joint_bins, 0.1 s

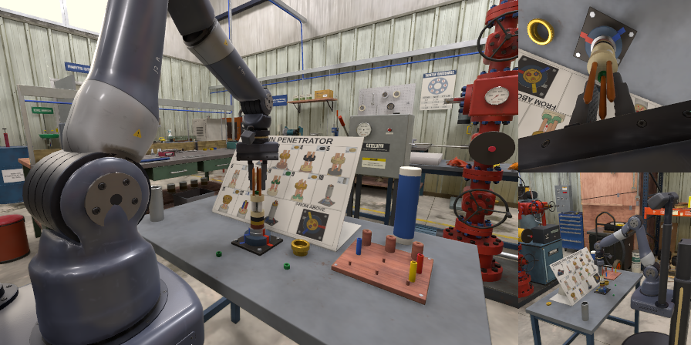R joints -7 25 94 0 60 -34, 463 48 163, 0 0 -100, -65 76 0, 20. Torso joints 421. Base. Camera -39 -364 319, 76 62 -18, 63 -78 -1

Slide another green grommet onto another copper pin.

125 127 122 128 136 126 47 128 128 128 128
